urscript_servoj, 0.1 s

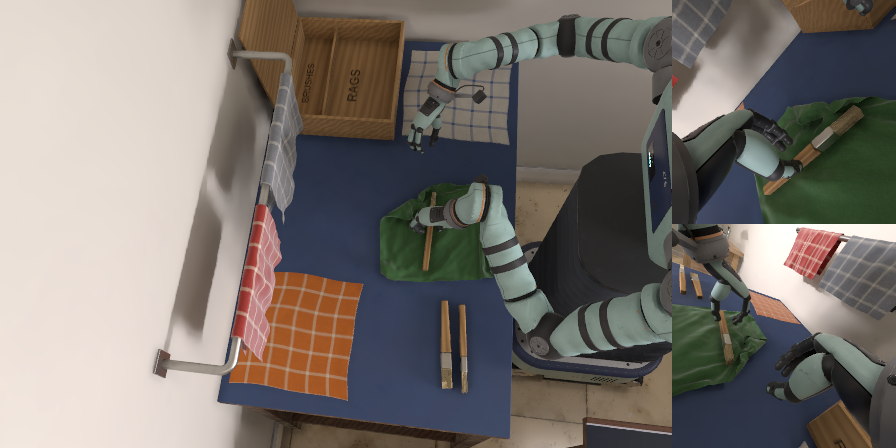R joints 33 42 -19 99 93 -72 12, 514 -162 90, -7 34 -94, 75 64 17, 18, tips 13 24 105, 18 55 105, 4 55 105. L joints 41 14 -41 102 40 -114 91, 491 23 48, 0 0 -100, -100 -1 0, 23, tips 13 -21 105, 18 -57 106, 4 -57 105. Torso joints 237. Base. Camera 519 560 1364, 13 -37 -92, -99 -12 -9
servoj([0.5683, 0.7410, -0.3401, 1.7340, 1.6290, -1.2576, 0.2180]) # right
rq_move(197) # right
set_thumb([0.013, 0.024, 0.105]) # right
set_index([0.018, 0.055, 0.105]) # right
set_middle([0.004, 0.055, 0.105]) # right
servoj([0.7102, 0.2363, -0.7215, 1.7876, 0.7064, -1.9890, 1.5968]) # left
rq_move(182) # left
set_thumb([0.013, -0.021, 0.105]) # left
set_index([0.018, -0.057, 0.106]) # left
set_middle([0.004, -0.057, 0.105]) # left
set_torso([0.237])
set_base([0.000, 0.000, 0.0000])

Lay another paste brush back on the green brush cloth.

servoj([0.5674, 0.7400, -0.3406, 1.7333, 1.6280, -1.2569, 0.2171]) # right
set_index([0.017, 0.054, 0.106]) # right
servoj([0.6607, 0.2872, -0.6860, 1.8833, 0.7440, -2.0392, 1.5965]) # left
rq_move(181) # left
set_base([0.000, 0.000, 0.0002])
